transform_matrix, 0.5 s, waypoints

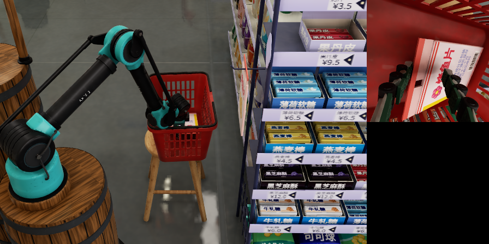R 134 675 531, -33 29 -90, -68 59 44, 51. Camera 1248 -364 1826, -56 54 -63, 70 72 -1
matrix: -0.656 -0.679 -0.330 0.134 -0.755 0.589 0.287 0.675 0.000 0.438 -0.899 0.531; gripper: 0.051

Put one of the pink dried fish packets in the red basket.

matrix: -0.655 -0.706 -0.269 0.137 -0.755 0.612 0.236 0.673 -0.002 0.358 -0.934 0.505; gripper: 0.054
